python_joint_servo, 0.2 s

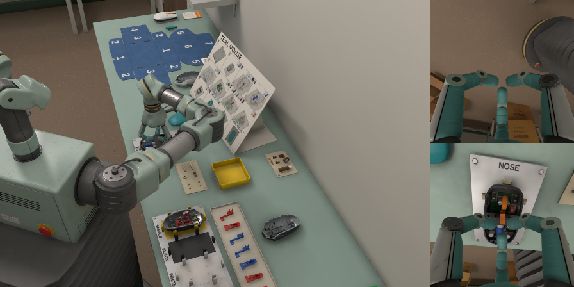R joints 83 25 -89 94 -131 107 21, 515 -98 46, 0 -1 -100, -97 -23 0, 21, tips 0 -19 133, 16 9 133, -16 9 133. L joints 113 74 -110 123 -118 107 -80, 373 374 132, 0 -1 -100, -8 -100 1, 14, tips 0 15 132, 13 -8 132, -13 -7 133. Torso joints 311. Base. Camera -548 -645 1175, 69 20 -70, 30 -95 1
right.servo_j([1.456, 0.439, -1.559, 1.635, -2.281, 1.875, 0.362])
right.gripper.move(0.021)
right.move_thumb(0.000, -0.019, 0.133)
right.move_index(0.016, 0.009, 0.133)
right.move_middle(-0.016, 0.009, 0.133)
left.servo_j([1.974, 1.295, -1.926, 2.155, -2.054, 1.862, -1.400])
left.gripper.move(0.014)
left.move_thumb(0.000, 0.015, 0.132)
left.move_index(0.013, -0.008, 0.132)
left.move_middle(-0.013, -0.007, 0.133)
torso.move(0.311)
base.move(0.000, 0.000, 0.000)

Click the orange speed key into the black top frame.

right.servo_j([1.444, 0.439, -1.562, 1.633, -2.287, 1.865, 0.365])
right.move_thumb(0.000, -0.018, 0.133)
right.move_index(0.017, 0.010, 0.133)
right.move_middle(-0.017, 0.010, 0.133)
left.move_index(0.014, -0.008, 0.132)
left.move_middle(-0.013, -0.007, 0.132)
